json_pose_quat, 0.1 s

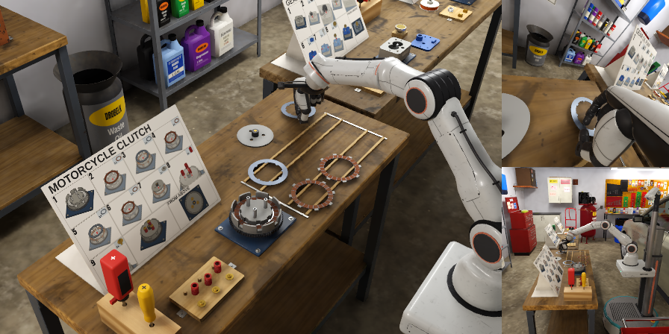R 797 -314 9, 1 1 -100, 67 -74 0, 0, tips 25 50 155, 27 82 158, 9 62 92, -13 57 83, -29 55 79. Base. Camera -9 1026 1108, 46 -61 -65, -80 -61 0
{"arm": {"position": [0.797, -0.314, 0.009], "rotation": [0.001, -0.933, -0.360, -0.004], "gripper": 0.000, "thumb": [0.025, 0.050, 0.155], "index": [0.027, 0.082, 0.158], "middle": [0.009, 0.062, 0.092], "ring": [-0.013, 0.057, 0.083], "little": [-0.029, 0.055, 0.079]}, "base": [0.000, 0.000, 0.000]}

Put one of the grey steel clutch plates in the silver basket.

{"arm": {"position": [0.797, -0.314, 0.020], "rotation": [0.001, -0.933, -0.360, -0.003], "thumb": [0.026, 0.065, 0.148], "index": [0.029, 0.067, 0.149], "ring": [-0.014, 0.058, 0.082], "little": [-0.028, 0.055, 0.080]}}
